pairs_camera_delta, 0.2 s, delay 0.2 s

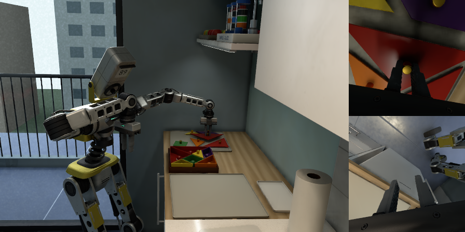R -200 137 1237, -3 96 28, -79 -19 58, 31. L 227 123 1975, -3 96 28, 100 3 0, 16. Base. Camera 697, 2 -96 -27

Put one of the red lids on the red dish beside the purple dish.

R: position x=+0 y=+0 z=+0 | L: position x=-6 y=-62 z=-36 grip=-16 | base forward=+0 left=+0 turn_left=+0.0
